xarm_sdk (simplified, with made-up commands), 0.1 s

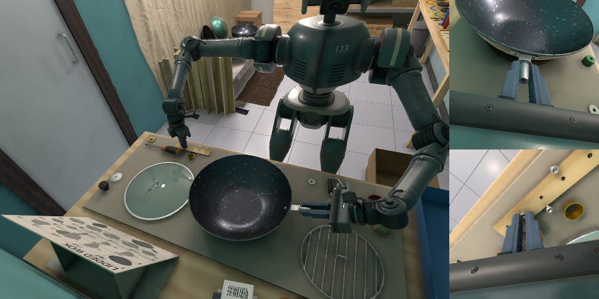R 385 -490 35, 0 0 -100, 50 86 0, 7. L 579 66 106, 1 -91 -42, -100 -1 0, 14. Base. Camera 1004 55 748, -63 -35 -69, -40 91 -10
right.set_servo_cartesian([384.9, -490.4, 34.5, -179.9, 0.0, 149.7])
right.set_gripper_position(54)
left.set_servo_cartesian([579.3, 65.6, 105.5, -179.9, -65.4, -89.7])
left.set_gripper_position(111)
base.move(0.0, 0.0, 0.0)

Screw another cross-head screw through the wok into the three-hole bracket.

right.set_servo_cartesian([385.3, -489.1, 48.5, -180.2, -0.5, 149.7])
right.set_gripper_position(39)
left.set_servo_cartesian([579.3, 65.4, 104.6, -179.9, -65.3, -89.9])
left.set_gripper_position(0)
base.move(0.0, -0.1, 0.0)
